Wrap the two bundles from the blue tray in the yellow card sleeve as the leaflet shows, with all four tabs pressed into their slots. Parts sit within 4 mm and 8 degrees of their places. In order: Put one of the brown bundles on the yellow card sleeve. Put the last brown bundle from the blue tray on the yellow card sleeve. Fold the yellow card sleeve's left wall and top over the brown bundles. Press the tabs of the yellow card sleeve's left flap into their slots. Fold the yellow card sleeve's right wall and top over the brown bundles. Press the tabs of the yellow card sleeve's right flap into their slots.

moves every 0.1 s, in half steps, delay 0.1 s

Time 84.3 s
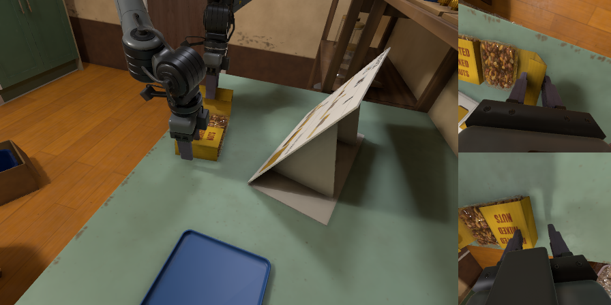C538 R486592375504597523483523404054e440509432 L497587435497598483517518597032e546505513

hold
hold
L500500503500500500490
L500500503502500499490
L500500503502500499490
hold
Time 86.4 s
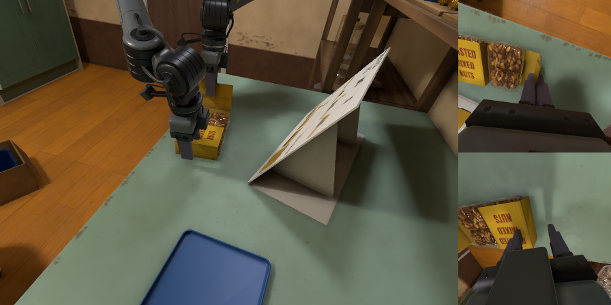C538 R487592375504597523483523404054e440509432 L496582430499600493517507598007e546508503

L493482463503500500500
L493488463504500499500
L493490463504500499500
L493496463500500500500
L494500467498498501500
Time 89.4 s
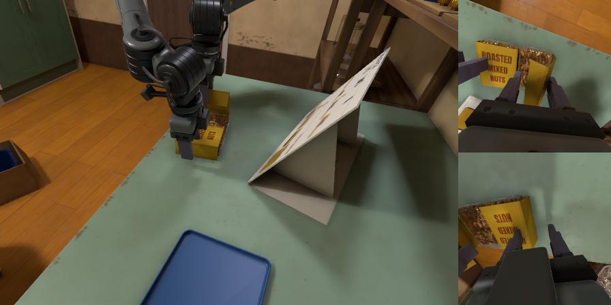C538 R487592376504597523483523404054e440509432 L493579411500600502517498599053e536509484

L497516482
L497518490502500499500
L499518496
L499512498
hold
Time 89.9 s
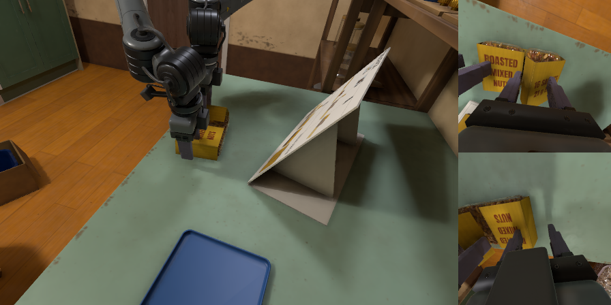C538 R487592376504597523483523404054e440509432 L492584407501600505517495598053e531508479

hold
hold
L500500500
hold
hold
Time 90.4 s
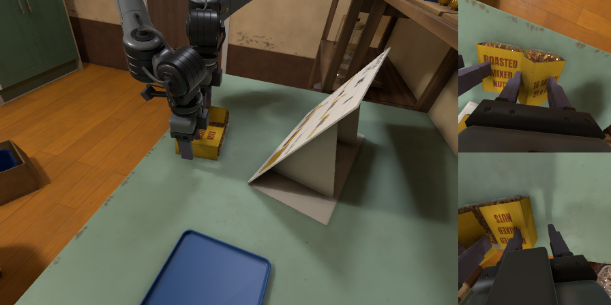C538 R487592376504597523483523404054e440509432 L492584407501600505517495598053e531508480

hold
hold
hold
hold
hold
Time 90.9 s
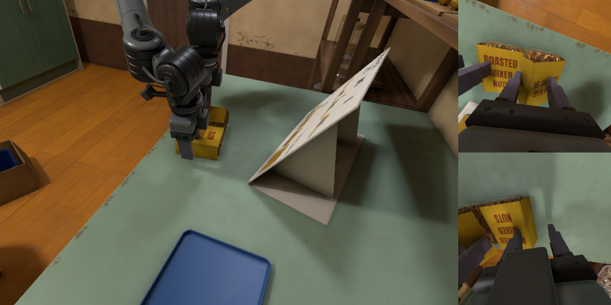C538 R487592376504597523483523404054e440509432 L492584407501600505517495598053e531508480

hold
L501504504
L502508506498500501500
L502510506
L501510504
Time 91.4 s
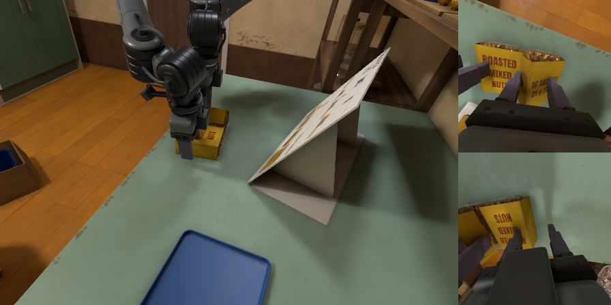C538 R487592376504597523483523404054e440509432 L492585408501600504517496599053e530508481

L500508500
L499506498
L498504497497500500500
L499504496
L500502497498500501500
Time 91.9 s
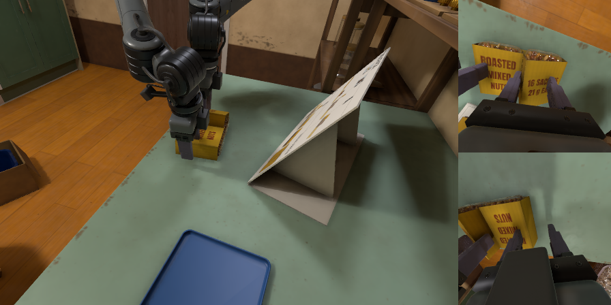C538 R487592376504597523483523404054e440509432 L492587408501600503517497599053e530508481

hold
hold
L499502498496500501504
L498504497493500500500
L497506495493500500500
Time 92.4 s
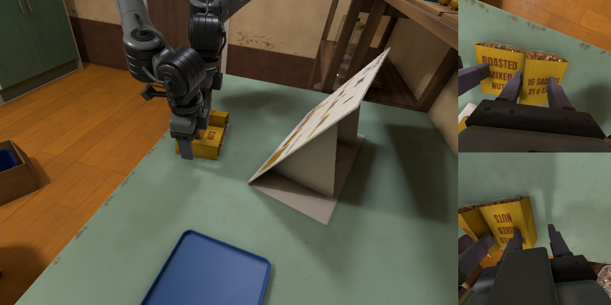C538 R487592376504597523483523404054e440509432 L492587407500600500517500599053e529508482

L498506494491500501500
L498506497490500503500
L500508500491500501500
L500508500494500502500
L500508500496500501500
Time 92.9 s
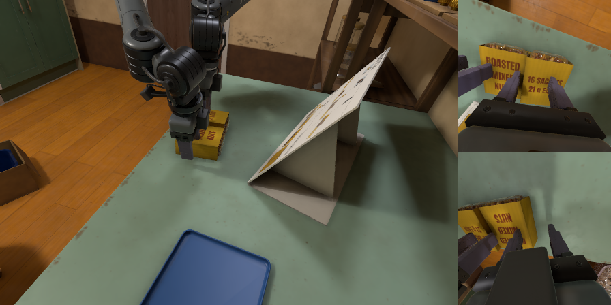C538 R487592376504597523483523404054e440509432 L492588406499600493517507598057e529508485

L500510500
L501512502
hold
hold
L500504503500500500500
L500498503
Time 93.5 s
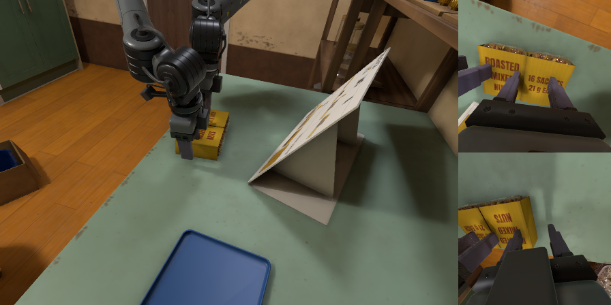C538 R487592376504597523483523404055e440509432 L492589406499600492517508598057e529508486

L500496503500500500500
L501494502
hold
hold
hold
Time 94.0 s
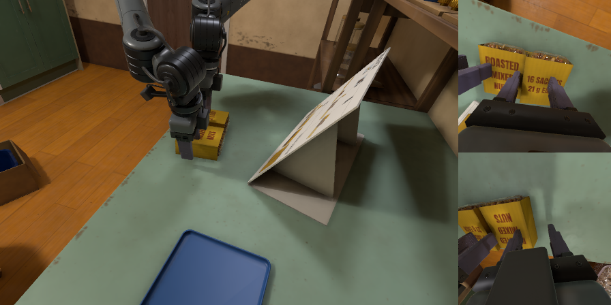C538 R487592376504597523483523404054e440509432 L492588406499600493517507598057e529508486

L499494498
L499488498503500500508
L498486497507500500500
L498486494510500497515
L499486491513500498500
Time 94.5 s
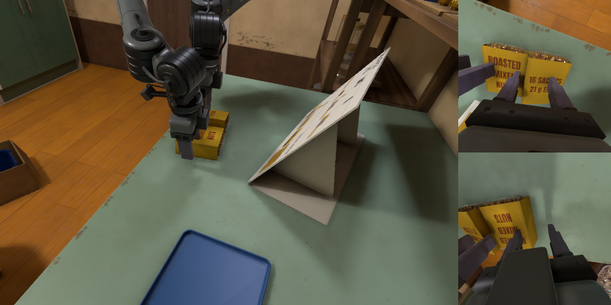C538 R487592376504597523483523404054e440509432 L492586406499600496517504598057e530508484

L499488491513500498500
L499494496
hold
hold
L498500501
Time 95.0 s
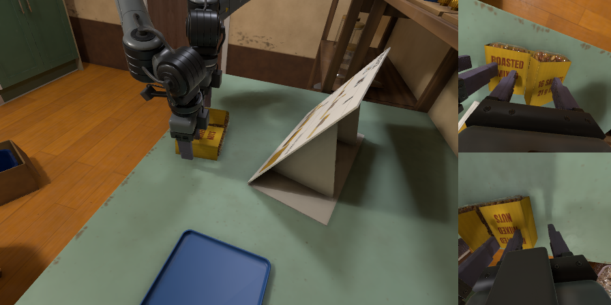C538 R487592376504597523483523404054e440509432 L492584404500600503517497599072e529508478

hold
hold
hold
L501500502500500500494
L501500504
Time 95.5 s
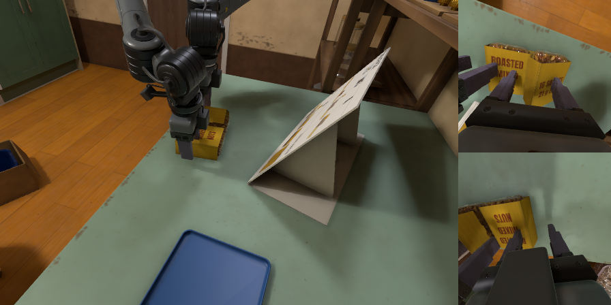C538 R487592376504597523483523404054e440509432 L491584404500600503517497599072e529508478

L500500507500500500489
L501500509
L503498510500500500485
L503500510
L501500509502498499495
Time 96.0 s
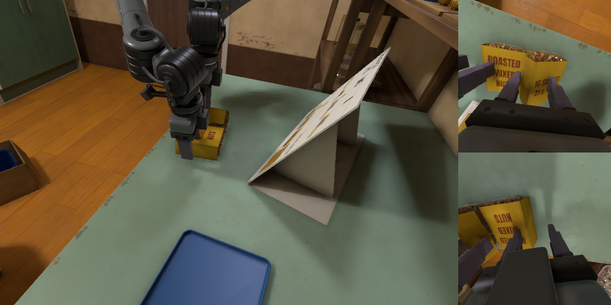C538 R487592376504597523483523404054e440509432 L492583406500600503517497599055e530508480

L501500509
L501498509500500500495
L501498512
L500498510498500501497
L501498509
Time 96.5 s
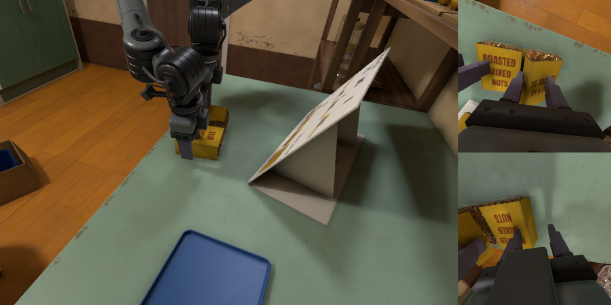C538 R487592376504597523483523404055e440509432 L492583409500600503516497599042e532509482

L503496510500500500497
L503496510
L503496510498500501497
L501496512
L502498513499500498497
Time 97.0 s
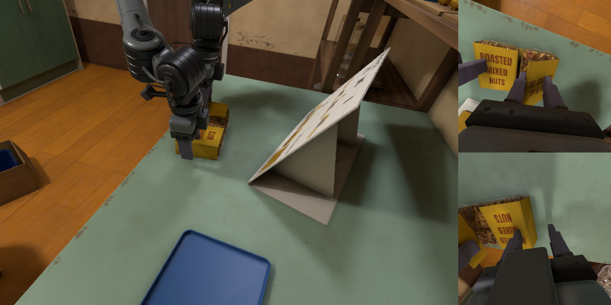C538 R487592376504597523483523404054e440509432 L493582411500600502516498599036e534509485

L502498513499500498500
L501498512498500501497
L502498513498500501500
L502498516497500500497
L502498513
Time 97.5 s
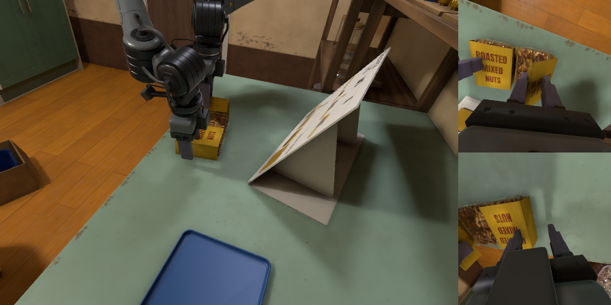C538 R487592376504597523483523404054e440509432 L493581414500600500516500599028e536509487

L502498513498500501497
L502498516497500502500
L503500518496500501500
L502500520
L504500522497500500500
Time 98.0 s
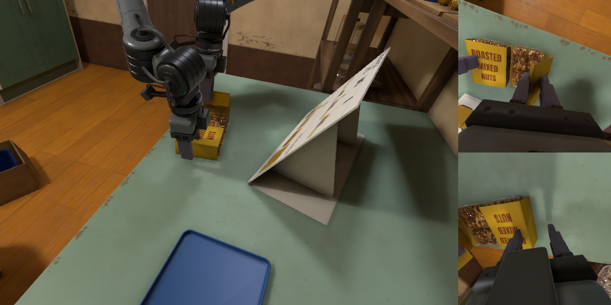C538 R487592376504597523483523404055e440509432 L494580418500600497517503599025e539509491

L504500522496500501500
L504498522
L504498522498500501500
L502498520497500502500
hold
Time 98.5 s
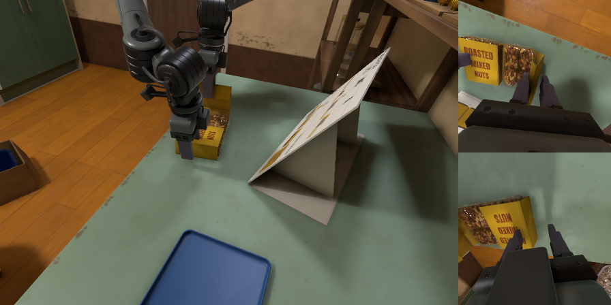C538 R487592376504597523483523404054e440509432 L495579425499600493517507598025e543509498

hold
hold
hold
L501500502500500500507
hold
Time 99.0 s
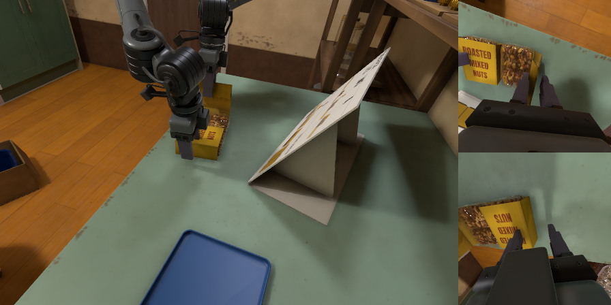C538 R487592376504597523483523404054e440509432 L495579425498600493517507598025e543509498

hold
hold
hold
hold
L498502501
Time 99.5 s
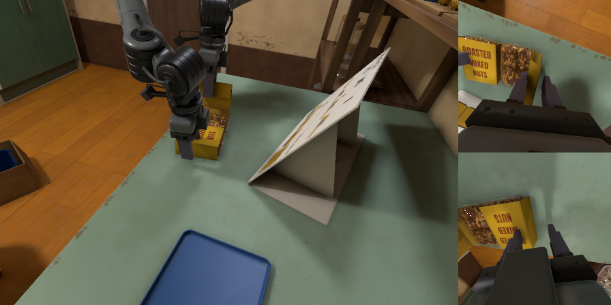C538 R487592376504597523483523404054e440509432 L495579425498600493516507598032e543509499

L500502503502500499500
L501502504
hold
L501502502500500500468
L500500500
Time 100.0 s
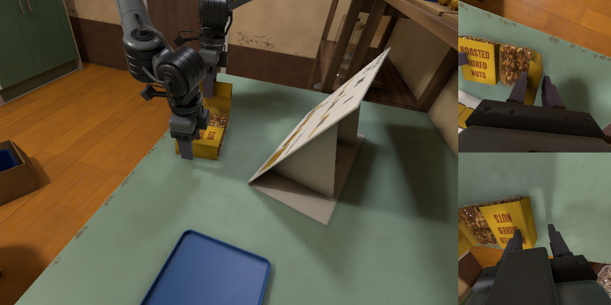C538 R487592376504597523483523404055e440509432 L495580426499600494517507598032e544509498

hold
hold
hold
hold
hold
hold
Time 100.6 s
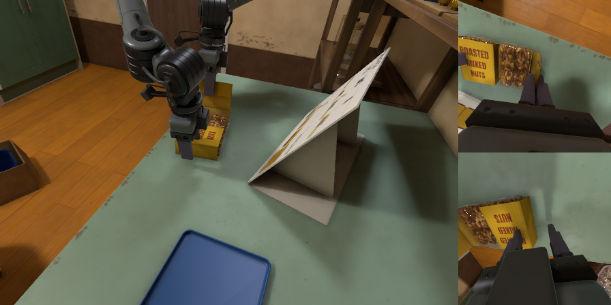C538 R487592376504597523483523404054e440509432 L495580426499600494517506598007e544509498

L497500490503500500500
L498498480507500500500
L495496472506500498500
L495498472503500500500
L496502474
